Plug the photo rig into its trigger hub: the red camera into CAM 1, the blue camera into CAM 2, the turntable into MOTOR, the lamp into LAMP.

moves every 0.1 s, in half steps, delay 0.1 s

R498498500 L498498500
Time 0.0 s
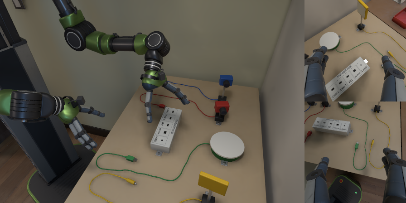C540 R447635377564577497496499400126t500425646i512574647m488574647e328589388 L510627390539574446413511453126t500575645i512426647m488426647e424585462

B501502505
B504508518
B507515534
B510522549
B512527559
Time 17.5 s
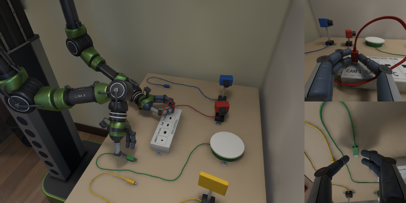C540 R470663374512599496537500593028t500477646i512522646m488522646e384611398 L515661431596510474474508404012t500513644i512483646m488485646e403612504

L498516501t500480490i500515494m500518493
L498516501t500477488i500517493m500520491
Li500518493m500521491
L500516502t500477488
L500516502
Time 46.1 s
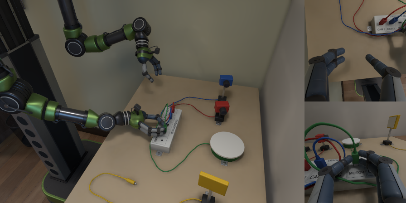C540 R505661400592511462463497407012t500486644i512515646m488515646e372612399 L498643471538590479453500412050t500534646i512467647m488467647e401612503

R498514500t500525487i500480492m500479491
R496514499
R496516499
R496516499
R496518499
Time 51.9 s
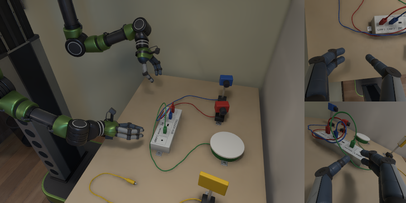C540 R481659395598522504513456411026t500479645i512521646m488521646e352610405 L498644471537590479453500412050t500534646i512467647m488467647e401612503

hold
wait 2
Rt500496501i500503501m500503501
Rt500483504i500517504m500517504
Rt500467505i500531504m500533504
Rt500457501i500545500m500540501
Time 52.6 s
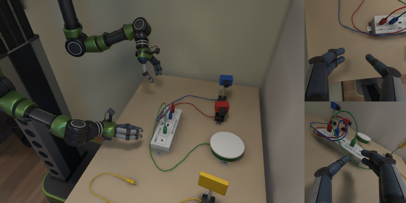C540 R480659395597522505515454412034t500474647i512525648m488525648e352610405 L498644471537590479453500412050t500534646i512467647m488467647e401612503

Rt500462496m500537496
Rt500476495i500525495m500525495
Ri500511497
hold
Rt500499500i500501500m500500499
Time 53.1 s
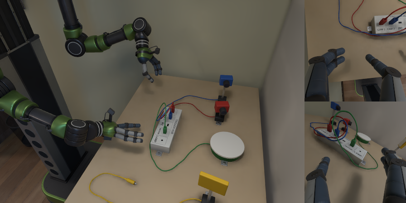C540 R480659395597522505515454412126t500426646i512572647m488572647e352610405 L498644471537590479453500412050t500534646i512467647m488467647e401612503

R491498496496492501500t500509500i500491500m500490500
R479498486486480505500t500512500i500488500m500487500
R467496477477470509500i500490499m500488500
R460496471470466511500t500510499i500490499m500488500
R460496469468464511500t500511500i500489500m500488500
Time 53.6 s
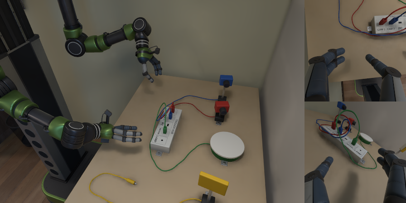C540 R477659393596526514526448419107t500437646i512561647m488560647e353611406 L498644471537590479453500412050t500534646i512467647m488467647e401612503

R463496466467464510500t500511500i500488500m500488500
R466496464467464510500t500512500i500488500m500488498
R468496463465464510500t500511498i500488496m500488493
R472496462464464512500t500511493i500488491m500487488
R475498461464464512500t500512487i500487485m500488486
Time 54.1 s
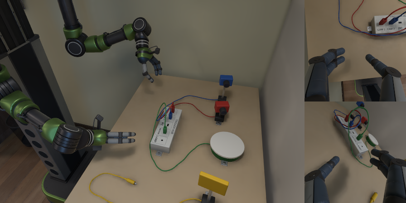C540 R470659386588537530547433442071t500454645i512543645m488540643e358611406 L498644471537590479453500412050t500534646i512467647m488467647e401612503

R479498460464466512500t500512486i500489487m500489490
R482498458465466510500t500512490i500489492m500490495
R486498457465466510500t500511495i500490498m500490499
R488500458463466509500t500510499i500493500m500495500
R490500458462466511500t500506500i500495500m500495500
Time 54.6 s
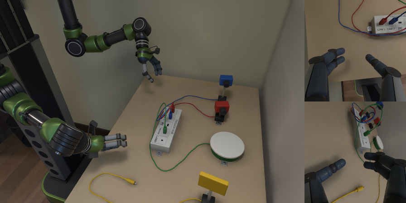C540 R466659378577551539562426474036t500472630i512525631m488524631e364612402 L498644471537590479453500412050t500534646i512467647m488467647e401612503

R492502459464466512500t500505500i500495500m500496500
R496502458464468513500t500503498i500497499m500497499
R498502458463468515500t500508496i500494498m500494498
R502502459463468515500t500503499i500498499m500498499
R504504460465468516500t500505498i500496499m500496499
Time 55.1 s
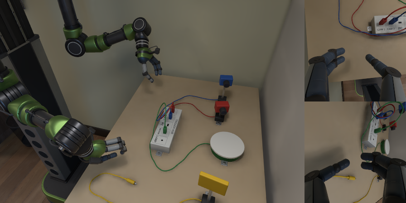C540 R465660369562567540571430509020t500481628i512519630m488518630e371612397 L498644471537590480453500412050t500534646i512467647m488467647e401612503

R506504460465468518500t500497502i500501501m500502501
R508504461466468520500
R507506463466466520500t500497502
R509506465468466521500
R513506466467466523500
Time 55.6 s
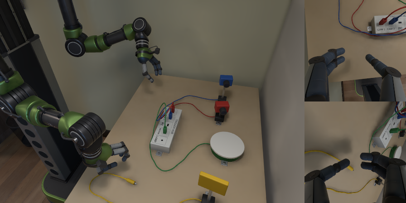C540 R466662361544583535572445541022t500480629i512519630m488519630e379611393 L498644471537590480453500412050t500534646i512467647m488467647e401612503

R512506468469468523500
R514508470469468523500
R515508473471466524500
R514510477471466524500
R516510479471466524500
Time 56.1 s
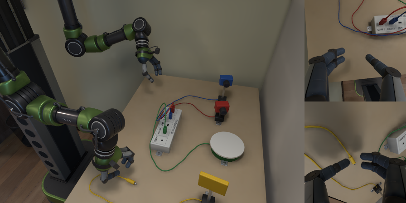C540 R469664354522595524566467567023t500480629i512519630m488519630e388610389 L498644471537590480453500412050t500534646i512467647m488467647e401612503

R515510483469464523500
R514510485470464521500
R513510491473466518500
R510510494476470514500
R507506498481476512500
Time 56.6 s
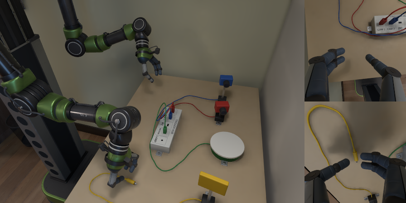C540 R471667350504600507550492586023t500480629i512519630m488519630e396608389 L498644471537590480453500412050t500534646i512467647m488467647e401612503

hold
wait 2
R498500500
hold
hold
R500502500
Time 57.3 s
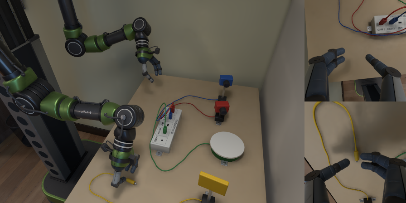C540 R472667350500600500543500590023t500480629i512519630m488519630e397608390 L498644471537590480453500412050t500534646i512467647m488467647e401612503

R502522500500502500500
R506544501498504500500
R505554503
R503552503
R502540500
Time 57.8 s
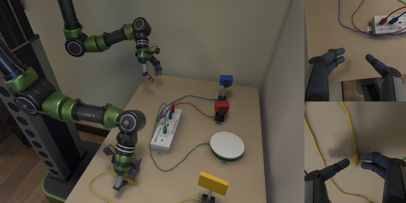C540 R473674350500600500545500589023t500480629i512519630m488519630e398607390 L498644471537590480453500412050t500534646i512467647m488467647e401612503

R500528500
hold
R498508501500500498500
Rt500499501
Rt500503501i500496500m500496500
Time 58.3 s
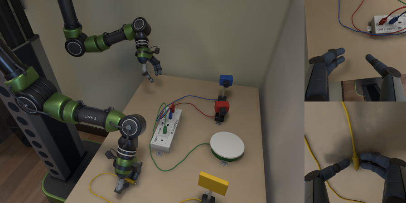C540 R473678350500600499545501589022t500480628i512519630m488519630e400607390 L498643471538590479453500412050t500534646i512467647m488467647e401612503

Ri500495500m500495500
hold
Rt500503501i500495500m500495500
Rt500503501i500495500m500495500
Rt500503501i500495500m500495500
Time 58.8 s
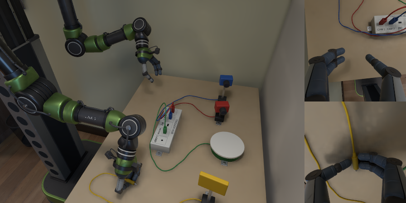C540 R473678350500600499545501589013t500484628i512513630m488514630e400607390 L498644471537590479453500412050t500534646i512467647m488467647e401612503

Rt500503501i500495500m500495500
Rt500502500i500498499m500498499
Rt500508495i500494496m500494496
Rt500514490i500490493m500490493
Rt500515490i500489493m500489493
Ri500489494m500489494
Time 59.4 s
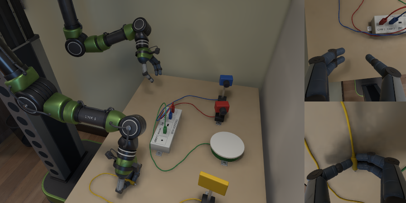C540 R474678350500600500545500589007t500487626i512510629m488510629e400607390 L498644471537590479453500412050t500534646i512467647m488467647e401612503

Rt500513493
hold
hold
R496484501510510494500
R493468502519520488500
R490454506525528482500
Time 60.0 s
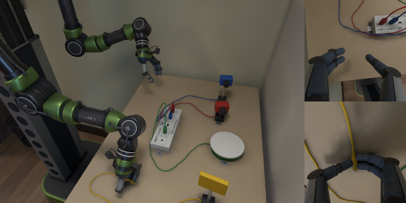C540 R473678350502600502547497588006t500487627i512510629m488510629e399607390 L498644471537590479453500412050t500534646i512467647m488467647e401612503

R487450509529530476500
R482452514530528472500
R481454518530528470500
R480458522530526470500
R481460524531526469500
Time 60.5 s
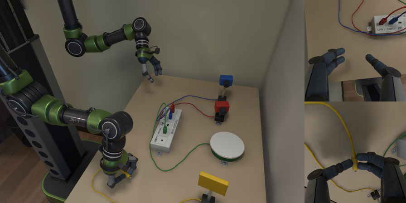C540 R471668353521596520561471574006t500487627i512510630m488510630e392609389 L498643471537590479453500412050t500534646i512467647m488467647e401612503

R481464528532524471500
R482466531534524471500
R483468535538522472500
R485470535539522475500
R486474538541520477500
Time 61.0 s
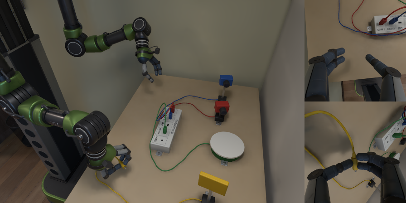C540 R468661359544582536563443553006t500487627i512510630m488510630e381611392 L498643471537590479453500412050t500534646i512467647m488467647e401612503

R490476539542520480500
R494478540544518482500
R498480541545518487500
R502482540546518489500
R504484540547518493500
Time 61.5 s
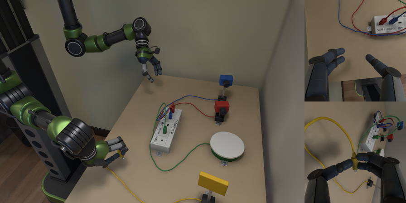C540 R467656368559563550561424524006t500487627i512510630m488510630e375612394 L498643471537590480453500412050t500534646i512467647m488467647e401612503

R509486537547518495500
R513488536546518497500
R518490535548518500500
R520490534547520504500i500488493m500488493
R525492533546520505500
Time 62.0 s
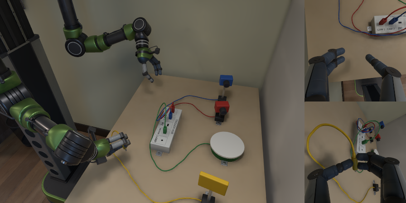C540 R470653376567544560560421490006t500487627i512510630m488510630e375612394 L498643471537590480453500412050t500534646i512467647m488467647e401612503

R527494532546520505500
R530496530546520505500
R532498529546522507500
R537498526544524507500
R539500524543524509500
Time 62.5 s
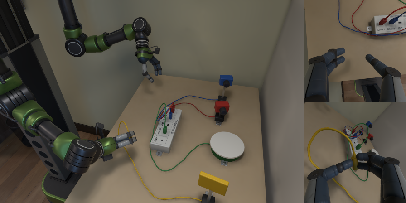C540 R477652382575528560560433457006t500487627i512510630m488510630e377612392 L498644471537590480453500412050t500534646i512467647m488467647e401612503

R542500523543524509500
R544502521543526509500
R547504520544526507500
R547506518542528506500
R550508515540528506500
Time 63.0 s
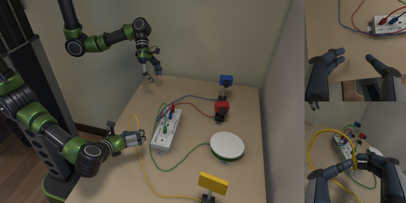C540 R486653386583516553554454429006t500487627i512510630m488510630e380611391 L498644471537590480453500412050t500534646i512467647m488467647e401612503

R550510513540530506500
R553512511540530504500
R551514509540532504500
R552514507539532502500
R550516505537532501500
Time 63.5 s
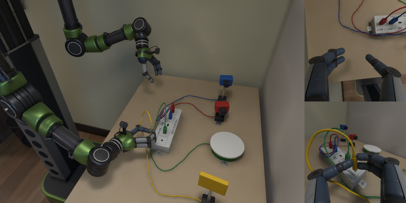C540 R497655388593506537538479410006t500487627i512510630m488510630e384611390 L498644471537590480453500412050t500534646i512467647m488467647e401612503

R545516501533530498500
R535516501529526499500
R523512500519518499500t500512494i500487492
Rt500513492i500488494
R502502500504506499500
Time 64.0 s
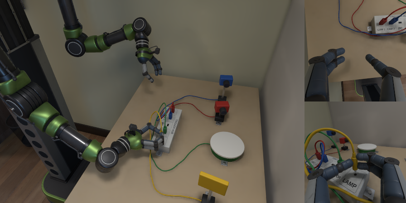C540 R506658389598500521521498402006t500487627i512510630m488510630e389610389 L498644471537590480453500412050t500534646i512467647m488467647e401612503

R500498500
hold
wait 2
R498500501
R498504501498498500500
R499510504496498499500
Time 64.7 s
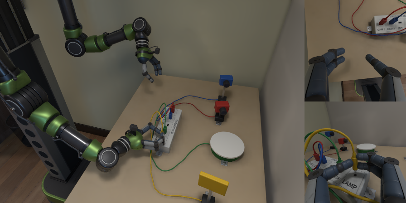C540 R506658388598500519519499402006t500487627i512510630m488510630e389610390 L498644471537590480453500412050t500534646i512467647m488467647e401612503

R500514502
R498516501
R498514501
R496512501
R496508501
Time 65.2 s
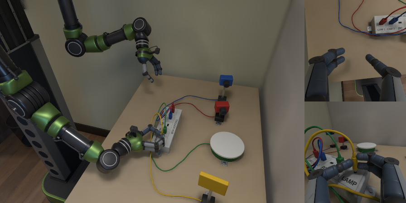C540 R506661389598500520520498402006t500487627i512510630m488510630e391609389 L498644471537590480453500412050t500534646i512467647m488467647e401612503

R496510501
R498512501
R498514501
R496514501
R496514501
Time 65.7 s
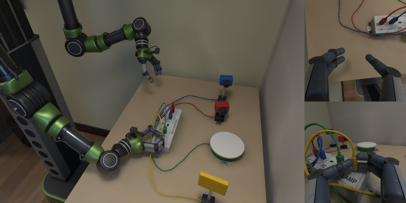C540 R506662389598499520520498402006t500487627i512510630m488510630e393608388 L498643471538590479453500412050t500534646i512467647m488467647e401612503

R496514501
R496514501
R496516501
hold
R496510501
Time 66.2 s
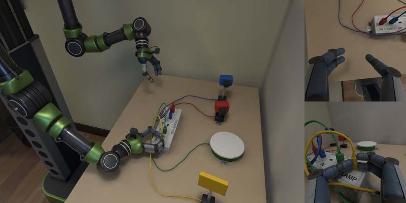C540 R506663389598499520520498402006t500487627i512510630m488510630e394608387 L498644471537590479453500412050t500534646i512467647m488467647e401612503

R496514501
hold
R496514501
hold
hold
R498500500
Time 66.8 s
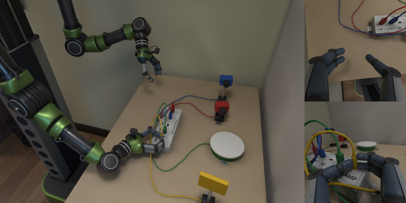C540 R506663389598499520520497402006t500487627i512510630m488510630e395608387 L498643471538590479453500412050t500534646i512467647m488467647e401612503

hold
R498500501
R498498501
hold
hold
